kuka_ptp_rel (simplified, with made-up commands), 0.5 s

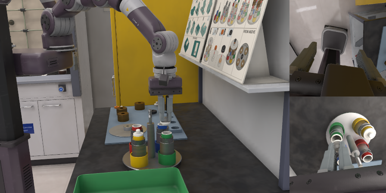R joints 114 59 18 54 0 49 -136, -152 -666 165, 1 2 -100, -37 93 1, 11. L joints -27 36 13 102 0 29 27, 412 3 232, 0 0 -100, 0 -100 0, 94. Torso joints 892. Base. Camera -1024 -873 442, 93 29 -23, 29 -96 -4

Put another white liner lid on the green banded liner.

R: PTP_REL {A1 0.19, A2 1.71, A3 -0.41, A4 -1.36, A5 0.00, A6 0.08, A7 -0.20}
R: GRIP(0.5)
L: PTP_REL {A1 -0.07, A2 -0.04, A3 0.00, A4 0.03, A5 -0.04, A6 0.00, A7 0.10}
